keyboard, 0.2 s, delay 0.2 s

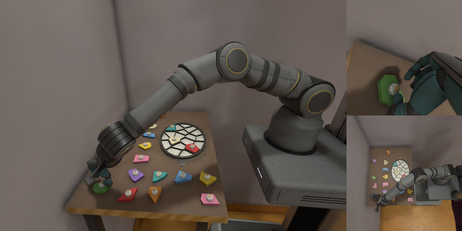R -216 414 376, 0 100 1, -79 0 61, 17, tips 14 19 91, 14 60 92, 6 37 62. Base. Camera 1289, -1 47 88, 100 1 0

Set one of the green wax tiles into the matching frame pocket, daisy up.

> f3 s1 x1 thumb 0 1 0
